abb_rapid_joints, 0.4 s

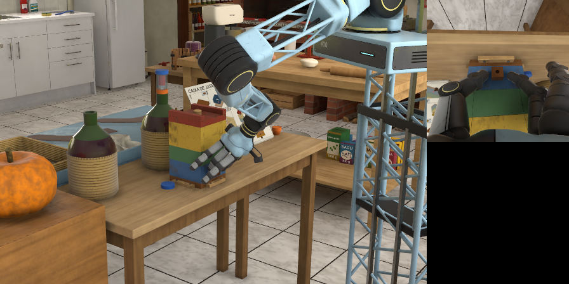R joints -11 106 -42 129 -4 -67 0, 357 -384 62, 36 -48 -80, 86 51 8, 39, tips 0 -33 175, 30 104 171, 0 30 178, -30 106 171. Torso joints 779. Base. Camera 1169 1483 752, -38 -88 -28, -92 39 1
MoveAbsJ [-10.9,105.9,-41.7,128.9,-4.1,-67.1,0.1], vmax, fine, tool0;
g_MoveTo 39.0;
Set_thumb [0.0,-32.6,175.5];
Set_index [30.3,104.4,171.0];
Set_middle [0.0,29.7,177.7];
Set_ring [-30.3,105.8,170.9];
Set_torso [779.4];
Set_base [0.0,0.0,0.0];

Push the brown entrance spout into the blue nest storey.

g_MoveTo 69.9;
Set_thumb [0.0,-48.6,175.5];
Set_index [30.3,124.3,157.8];
Set_middle [0.0,45.0,177.8];
Set_ring [-30.3,124.4,157.5];
